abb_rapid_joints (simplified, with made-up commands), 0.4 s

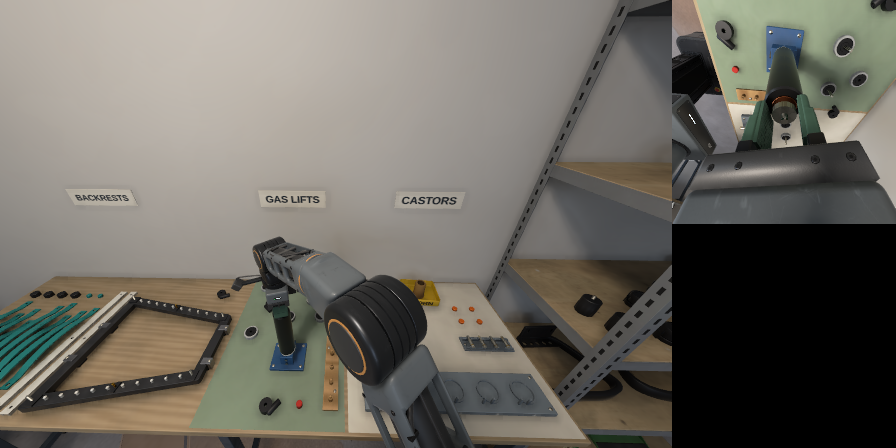R joints -39 32 79 0 69 -67, 467 336 248, 1 1 -100, 96 28 1, 33. Torso joints 512. Base. Camera 31 169 766, 87 2 -49, 2 -100 0
MoveAbsJ [-39.5,32.3,78.5,0.1,68.5,-66.9], v10, fine, tool0;
g_MoveTo 32.7;
Set_torso [512.3];
Set_base [0.0,0.0,0.0];

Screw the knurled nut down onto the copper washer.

MoveAbsJ [-39.6,32.2,78.7,0.0,68.4,-118.4], v10, fine, tool0;
